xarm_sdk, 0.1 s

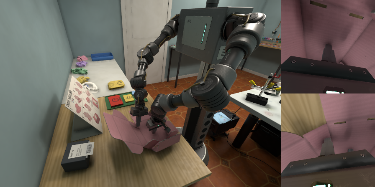R 532 93 36, 21 27 -94, -97 -10 -24, 0. L 452 170 17, 2 -21 -98, 99 10 0, 0. Base. Camera 729 685 667, -29 -80 -53, -94 35 0
right.set_servo_cartesian([532.4, 93.0, 35.9, -165.5, 14.2, -80.6])
right.set_gripper_position(0)
left.set_servo_cartesian([451.7, 169.5, 16.5, -179.7, 12.2, 95.9])
left.set_gripper_position(0)
base.move(0.0, 0.0, 0.0)

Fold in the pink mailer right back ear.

right.set_servo_cartesian([518.9, 89.2, 41.4, -168.3, 14.3, -81.3])
left.set_servo_cartesian([452.7, 170.3, 9.4, -179.8, 12.2, 95.9])
